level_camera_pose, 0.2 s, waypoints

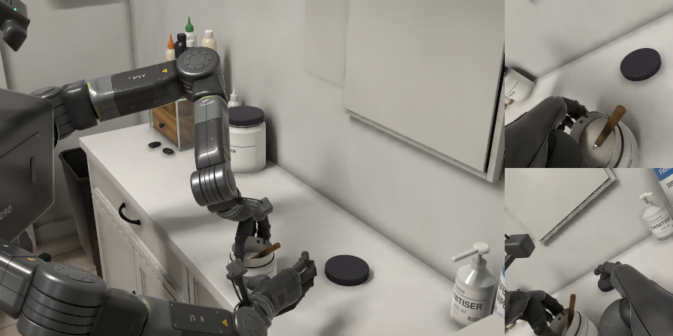R 24 693 1013, -24 20 95, 96 -10 26, 96, tips 15 -27 114, 21 121 115, 4 121 116, -13 122 112, -28 116 93. L -10 731 1128, -1 100 0, -53 -1 -85, 80, tips 15 -3 125, 21 -99 125, 4 -98 125, -13 -93 122, -27 -93 108. Camera 811, 0 43 90, 100 1 0
R506673503476520595596490526096t500500500i500500500m500500500r500500500l500500500 L498683532499600500447499415080t500500500i500500500m500500500r500500500l500500500

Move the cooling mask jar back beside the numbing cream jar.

Rt500499500i500499500l500502499 L497683532500600500447500415065t504447487i499534500m501519499
